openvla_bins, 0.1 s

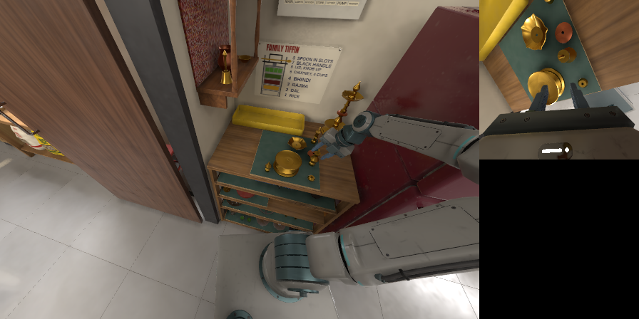R 349 -29 699, -26 37 89, 71 70 -8, 43. Base. Camera 672, 0 -65 -76

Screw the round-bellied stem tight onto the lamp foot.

132 121 130 119 133 118 112 128 128 128
